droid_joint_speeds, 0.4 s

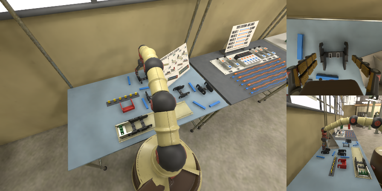R joints 27 61 13 41 0 65 -17, 759 -379 893, 0 0 -100, -18 -98 0, 122. Torso joints 249. Base. Camera 41 143 1732, 47 -35 -81, -59 -81 0

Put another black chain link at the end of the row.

[0.00, 0.03, 0.02, 0.00, 0.00, -0.04, 0.00, 0.07, 0.000, 0.000, 0.000, 0.000]
